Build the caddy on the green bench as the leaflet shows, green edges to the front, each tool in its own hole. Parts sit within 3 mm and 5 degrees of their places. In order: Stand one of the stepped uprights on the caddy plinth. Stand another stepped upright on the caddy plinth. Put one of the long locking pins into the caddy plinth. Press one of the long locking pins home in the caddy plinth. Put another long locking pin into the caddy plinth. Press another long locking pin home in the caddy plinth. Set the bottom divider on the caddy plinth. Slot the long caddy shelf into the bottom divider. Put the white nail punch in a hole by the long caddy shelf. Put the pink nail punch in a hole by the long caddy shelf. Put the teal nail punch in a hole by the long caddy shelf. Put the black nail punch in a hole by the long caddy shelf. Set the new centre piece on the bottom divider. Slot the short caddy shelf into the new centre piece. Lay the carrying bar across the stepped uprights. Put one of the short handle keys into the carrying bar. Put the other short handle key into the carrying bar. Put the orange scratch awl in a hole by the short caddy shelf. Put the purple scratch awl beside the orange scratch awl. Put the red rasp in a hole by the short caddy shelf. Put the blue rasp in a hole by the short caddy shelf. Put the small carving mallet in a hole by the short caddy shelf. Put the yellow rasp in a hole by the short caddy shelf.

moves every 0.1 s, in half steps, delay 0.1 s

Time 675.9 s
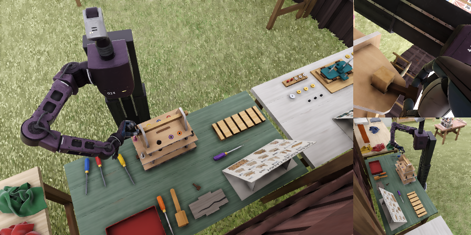C561 R452742371587533537458508590011t514523591i515554591m505538552r492537547l481536543e370687338

R509506500504500513500
R509508500504500511500
R509510500502500510500
R507510499502502510500
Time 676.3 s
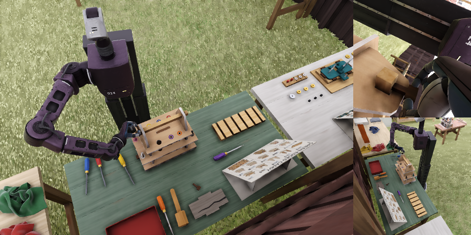C561 R453744370584539538458502591011t515522591i515554591m505538552r492537547l481536543e374687338

R506510501503502508500
R506510501503500508500
R505512503
R505512503
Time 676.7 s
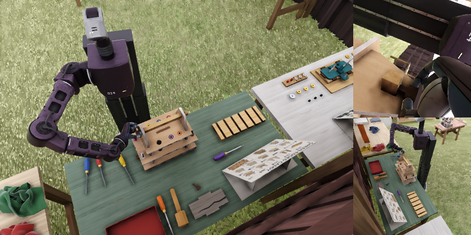C561 R454746370582542539458498591011t515522591i515554591m505538552r492537547l481536543e376687337

R503512504
R503512504
R503512504
hold
